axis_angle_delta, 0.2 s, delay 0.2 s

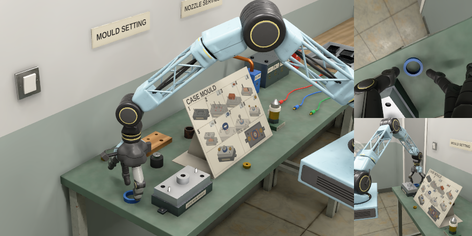R 568 574 48, 0 1 -100, 96 -30 0, 67, tips 0 -46 176, 30 125 156, 0 44 178, -30 125 157. Base. Camera -574 1440 1023, 66 -61 -45, -67 -74 2

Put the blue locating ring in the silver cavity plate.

position: 0.0 0.0 -0.6; rotation: 0.07 -0.71 -0.70 0.7; gripper: 6.8; thumb: 0.0 0.0 0.0; index: 0.0 -0.1 0.0; middle: 0.0 0.1 0.0; ring: 0.0 0.0 -0.1
base: 0.0 0.0 0.0
